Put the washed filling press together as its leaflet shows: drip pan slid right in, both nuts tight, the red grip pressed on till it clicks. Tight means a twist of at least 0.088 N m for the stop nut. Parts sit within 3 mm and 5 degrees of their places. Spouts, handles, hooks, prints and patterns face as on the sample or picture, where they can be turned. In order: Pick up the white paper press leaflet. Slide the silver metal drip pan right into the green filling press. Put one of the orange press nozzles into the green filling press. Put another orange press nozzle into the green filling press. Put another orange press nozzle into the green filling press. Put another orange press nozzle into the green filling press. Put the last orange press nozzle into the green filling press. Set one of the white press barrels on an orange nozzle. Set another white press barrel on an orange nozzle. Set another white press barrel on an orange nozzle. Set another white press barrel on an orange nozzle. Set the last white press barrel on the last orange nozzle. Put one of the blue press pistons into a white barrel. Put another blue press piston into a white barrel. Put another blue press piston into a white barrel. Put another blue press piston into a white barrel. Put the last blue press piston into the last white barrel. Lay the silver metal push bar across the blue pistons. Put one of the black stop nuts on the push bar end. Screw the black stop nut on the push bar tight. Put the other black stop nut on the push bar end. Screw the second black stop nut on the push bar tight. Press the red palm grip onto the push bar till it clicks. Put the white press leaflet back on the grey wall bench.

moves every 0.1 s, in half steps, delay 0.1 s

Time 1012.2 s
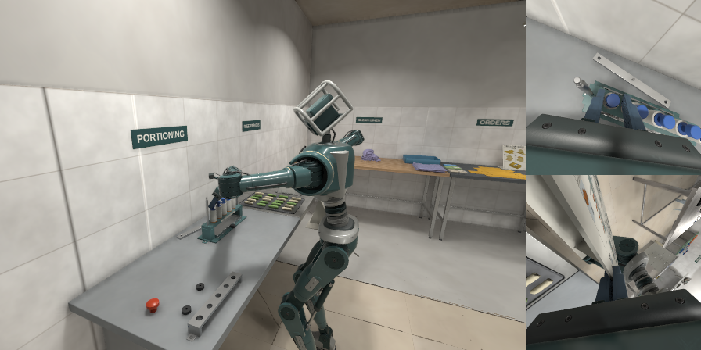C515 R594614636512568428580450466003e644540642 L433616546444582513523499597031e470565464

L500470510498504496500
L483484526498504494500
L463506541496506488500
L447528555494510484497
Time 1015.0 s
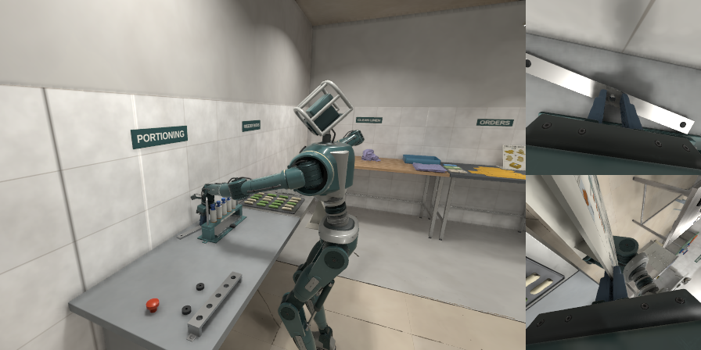C515 R594614636512568428580450466003e644540642 L415654570476597510542501591016e473582508

hold
L500500500
hold
L500498500
L500488500
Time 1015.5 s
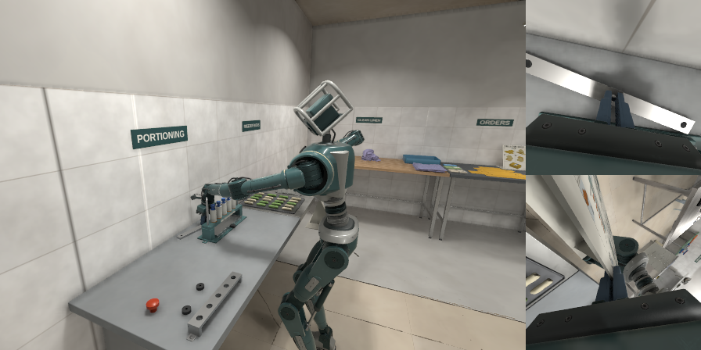C515 R594614636512568428580450466003e644540642 L415654570476597510542501591009e473582507

L500474500e492480490
L500454498
L504438498500498500500
L510418498502494500500
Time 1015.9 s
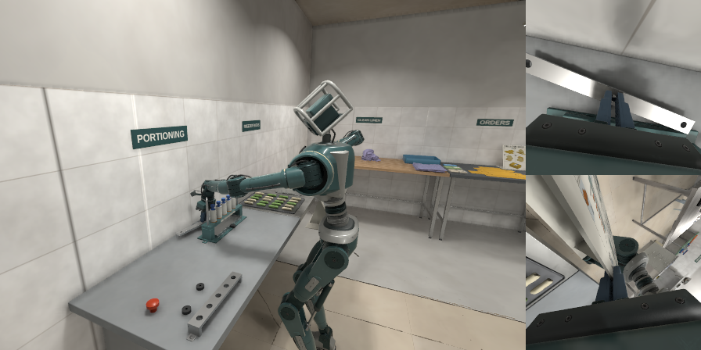C515 R594614636512568428580450466003e644540642 L415646570476597510541501591008e471577504

L514402496500494500500
L518394496500494500500
L522394498500494498500e491444476
L524394499500494498500e492440482
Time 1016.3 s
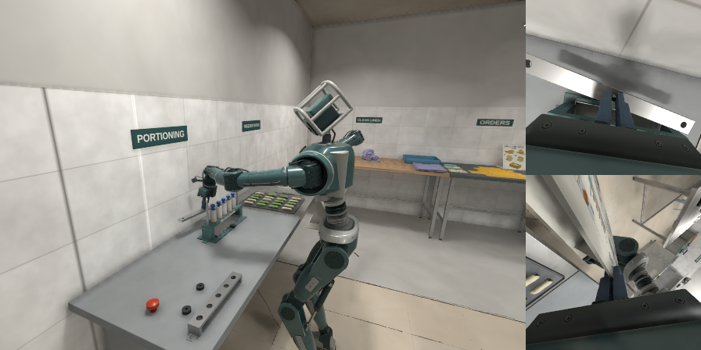C515 R594614636512568428580450466003e644540642 L418627569476596510537500593008e468570499

L528394497500494500500
L532396499500494500500
L536396499500492500500
L542400499500494500500
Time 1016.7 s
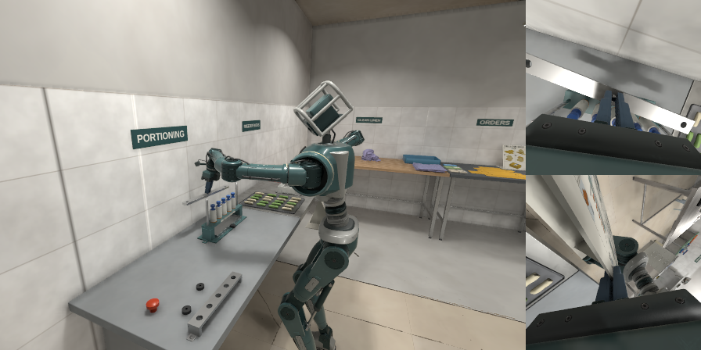C515 R593614636512568428580450466003e644540642 L426601569475597508532500595008e467556495

L546404499500494500500
L554414497500494498500
L560428495500494498500
L566456493500494500500e502474488
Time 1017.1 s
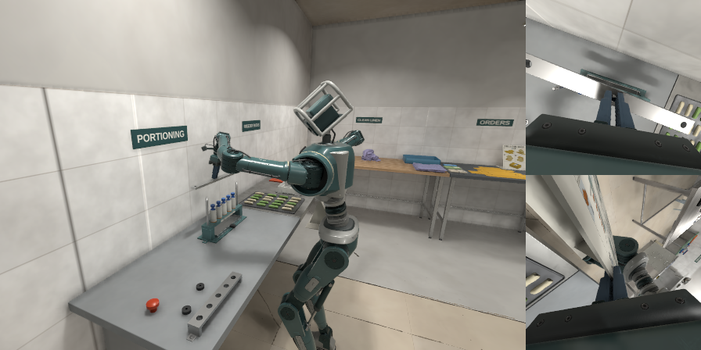C515 R594614636512568428580450466003e644540642 L437583568475597507528500596008e468547493

L568484491500496500500e500486484
L570518487500496500500e498500478
L568544481500494498500
L558554481
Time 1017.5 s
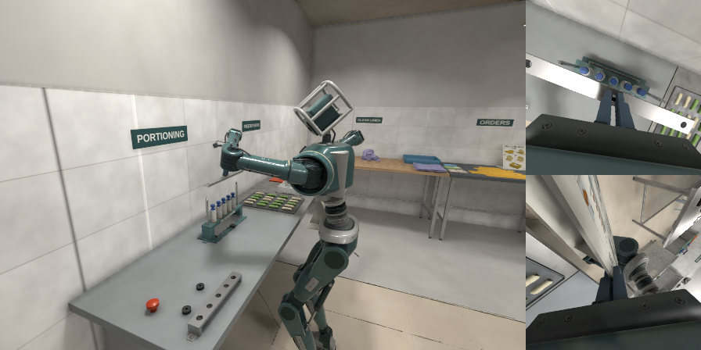C515 R594614636512568428580450466003e644540642 L452585565474596506524500597008e467547488

L542550485500496498500
L524540491
L510528496
L504514498
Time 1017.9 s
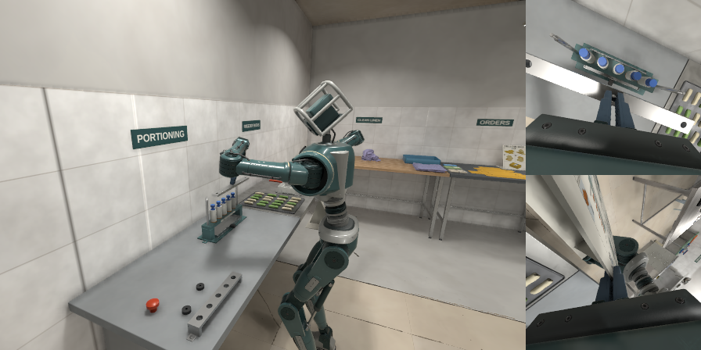C515 R594614636512568428580450466003e644540642 L458594563475597506522500598008e467551485

hold
L500500500
hold
L498500502
L488500506
